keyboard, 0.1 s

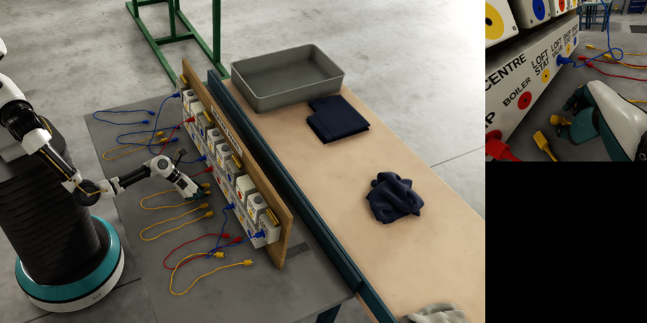R -110 1472 1220, 55 77 33, 51 0 -86, 15, tips 15 25 125, 15 68 126, 7 44 74, -10 40 66, -21 39 60. Base. Camera 1506, 3 72 69, 100 -4 0

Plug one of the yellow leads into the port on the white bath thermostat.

> d3 f6 q1 x1
